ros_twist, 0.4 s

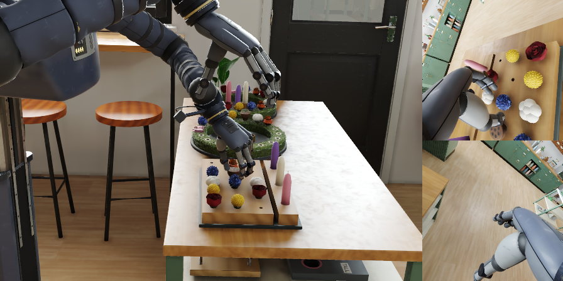R 500 -268 410, 0 0 -100, 100 0 0, 96, tips 15 -12 123, 21 106 124, 4 106 125, -13 107 122, -28 104 102. L 456 163 91, 12 17 -98, -81 59 0, 44, tips 15 -17 124, 24 -76 125, 6 -77 126, -10 -40 66, -21 -39 60. Base. Camera 603 -1109 640, -15 93 -34, 98 18 3

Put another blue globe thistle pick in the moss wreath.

right_twist: {linear: {x: 0.000, y: 0.000, z: 0.000}, angular: {x: 0.00, y: 0.00, z: 0.00}}
right_gripper: {position: 0.096}
right_thumb: {thumb_x: 0.000, thumb_y: 0.000, thumb_z: 0.000}
right_index: {index_x: 0.000, index_y: 0.000, index_z: 0.000}
right_middle: {middle_x: 0.000, middle_y: 0.000, middle_z: 0.000}
right_ring: {ring_x: 0.000, ring_y: 0.000, ring_z: 0.000}
right_little: {little_x: 0.000, little_y: 0.000, little_z: 0.000}
left_twist: {linear: {x: 0.002, y: 0.000, z: -0.053}, angular: {x: 0.00, y: 0.00, z: 0.00}}
left_gripper: {position: 0.033}
left_thumb: {thumb_x: 0.001, thumb_y: -0.012, thumb_z: 0.000}
left_index: {index_x: 0.000, index_y: 0.012, index_z: 0.000}
left_middle: {middle_x: 0.000, middle_y: 0.019, middle_z: -0.003}
left_ring: {ring_x: 0.000, ring_y: 0.000, ring_z: 0.000}
left_little: {little_x: 0.000, little_y: 0.000, little_z: 0.000}
cmd_vel: {linear: {x: 0.000, y: 0.000}, angular: {z: 0.000}}
